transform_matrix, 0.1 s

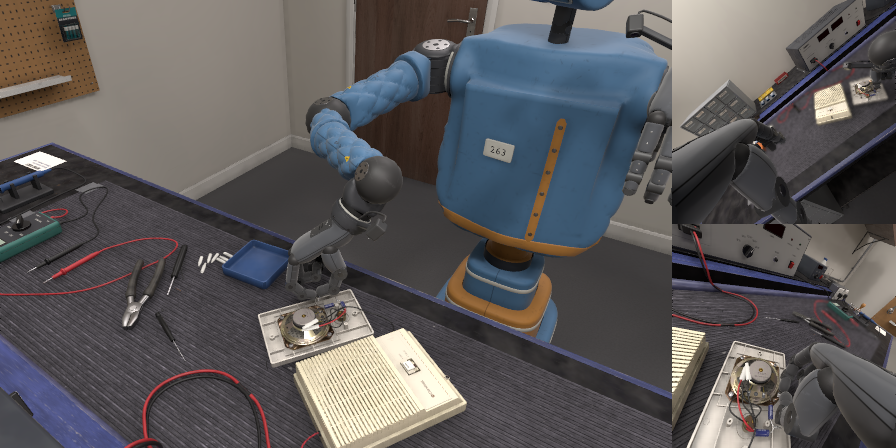R 656 -178 34, 11 13 -98, 50 -86 -6, 0, tips 17 38 107, 24 53 109, 6 44 67, -13 42 60. L 439 202 280, 0 0 -100, -100 0 0, 96, tips 17 13 122, 29 -106 123, 6 -107 125, -18 -107 121. Camera 1105 159 548, -69 -46 -55, -55 83 0
right matrix: 0.857 0.503 0.114 0.656 0.489 -0.862 0.131 -0.178 0.164 -0.056 -0.985 0.034; gripper: 0.000; thumb: 0.017 0.038 0.107; index: 0.024 0.053 0.109; middle: 0.006 0.044 0.067; ring: -0.013 0.042 0.060
left matrix: 0.001 -1.000 -0.003 0.439 -1.000 -0.001 0.001 0.202 -0.001 0.003 -1.000 0.280; gripper: 0.096; thumb: 0.017 0.013 0.122; index: 0.029 -0.106 0.123; middle: 0.006 -0.107 0.125; ring: -0.018 -0.107 0.121

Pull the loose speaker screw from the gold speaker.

right matrix: 0.857 0.503 0.113 0.655 0.489 -0.863 0.131 -0.179 0.163 -0.057 -0.985 0.037; thumb: 0.018 0.040 0.106; index: 0.024 0.051 0.108; middle: 0.006 0.044 0.068; ring: -0.013 0.041 0.061
left matrix: 0.001 -1.000 -0.002 0.439 -1.000 -0.001 0.001 0.202 -0.001 0.002 -1.000 0.280
